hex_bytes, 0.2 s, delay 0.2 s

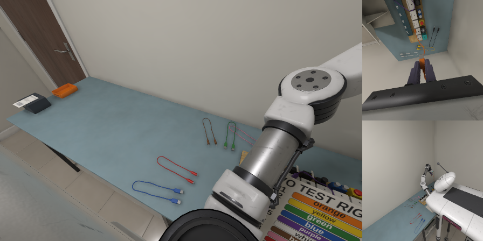R 646 190 195, 37 91 -18, 44 0 90, 13. Base. Camera 644, 0 71 71, 100 0 0

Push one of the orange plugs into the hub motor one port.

88285E7E77E87D17BDFFF800800800
